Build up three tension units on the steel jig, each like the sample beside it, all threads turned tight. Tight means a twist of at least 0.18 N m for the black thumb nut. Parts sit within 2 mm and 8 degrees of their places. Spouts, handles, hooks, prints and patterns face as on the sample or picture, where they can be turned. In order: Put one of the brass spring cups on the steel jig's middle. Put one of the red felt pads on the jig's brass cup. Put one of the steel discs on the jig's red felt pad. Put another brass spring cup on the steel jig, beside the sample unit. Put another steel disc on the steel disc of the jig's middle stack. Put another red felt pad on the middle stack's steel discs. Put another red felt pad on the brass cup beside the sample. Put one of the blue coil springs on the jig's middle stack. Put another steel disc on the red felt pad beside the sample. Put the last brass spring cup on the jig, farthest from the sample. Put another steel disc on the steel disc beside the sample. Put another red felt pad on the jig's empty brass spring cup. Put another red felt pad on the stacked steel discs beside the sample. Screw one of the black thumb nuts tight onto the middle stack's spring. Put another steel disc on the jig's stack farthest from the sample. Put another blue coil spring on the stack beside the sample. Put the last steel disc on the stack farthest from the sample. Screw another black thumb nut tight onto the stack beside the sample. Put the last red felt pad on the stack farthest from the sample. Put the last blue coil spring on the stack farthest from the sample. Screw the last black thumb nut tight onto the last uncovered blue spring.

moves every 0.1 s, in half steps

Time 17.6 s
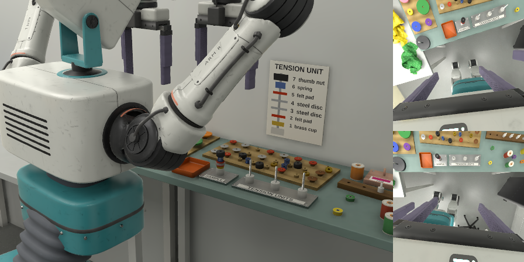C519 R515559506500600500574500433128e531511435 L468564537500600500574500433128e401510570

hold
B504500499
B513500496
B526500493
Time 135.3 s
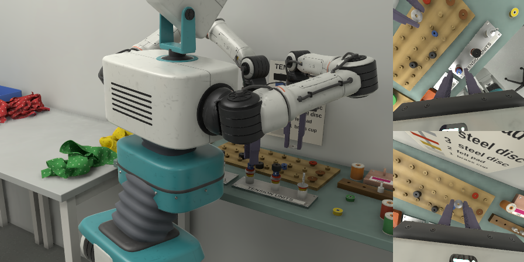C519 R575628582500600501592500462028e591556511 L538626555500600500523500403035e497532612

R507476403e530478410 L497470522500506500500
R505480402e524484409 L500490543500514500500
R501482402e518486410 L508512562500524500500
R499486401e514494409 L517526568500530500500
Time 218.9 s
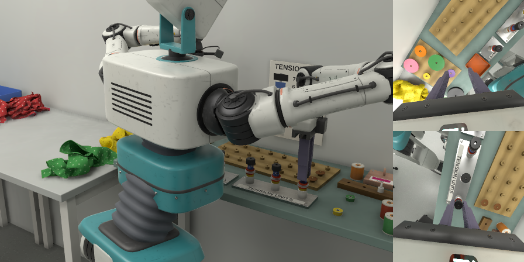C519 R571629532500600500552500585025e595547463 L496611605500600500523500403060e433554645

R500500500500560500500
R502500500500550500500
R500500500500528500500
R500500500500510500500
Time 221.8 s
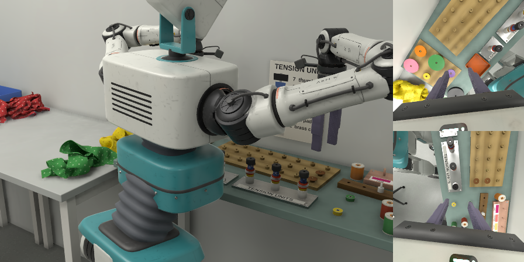C519 R581606528500600500575500567060e591542454 L496611605500600500523500403060e433554645

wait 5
R502500500
hold
hold
hold
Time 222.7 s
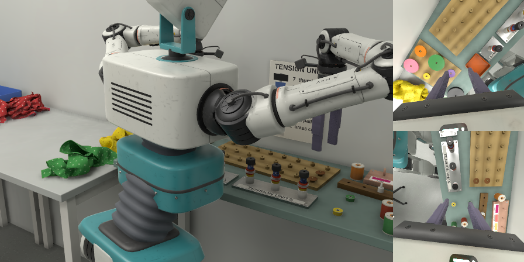C519 R582606528500600500575500566060e591542454 L496611605500600500523500403060e433554645

hold
hold
hold
hold
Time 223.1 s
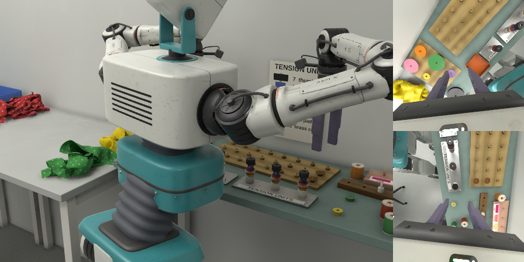C519 R582606528500600500575500566060e591542454 L496611605500600500523500403060e433554645

done
